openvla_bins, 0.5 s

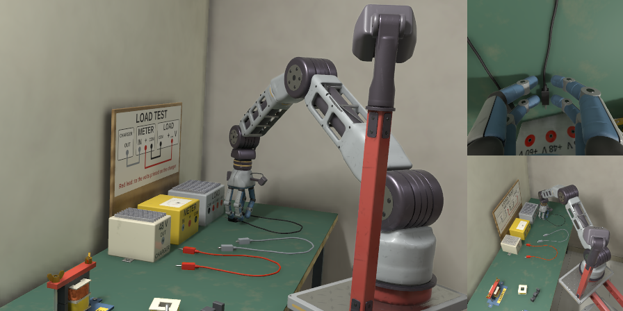R 18 189 1794, -6 99 15, -54 9 -84, 20, tips 18 -19 146, 18 17 146, -18 17 146, -18 -17 146. Base. Camera 492, 6 -99 -16

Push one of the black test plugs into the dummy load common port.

127 136 129 128 128 128 45 128 125 129 128 132 130 128 133 130 128 123 130 128 128 128
